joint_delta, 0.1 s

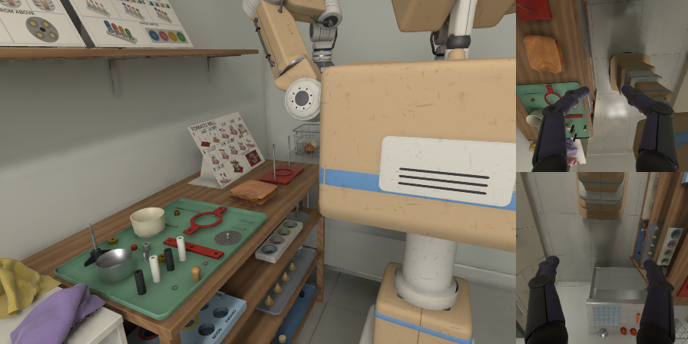R joints 141 -11 -100 90 -68 49 106, 283 14 329, 0 0 -100, 0 100 0, 126, tips 0 -74 146, 0 74 147. L joints -12 147 31 113 -68 52 -124, 317 351 359, 0 0 -100, 0 -100 0, 49, tips 0 38 147, 0 -27 147. Torso joints 542. Base. Camera -692 15 518, 82 47 -33, 48 -87 -5

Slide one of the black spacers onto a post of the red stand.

Rt500500500i500500500 L500500500500500500500486t500488500i500504500 B500500500
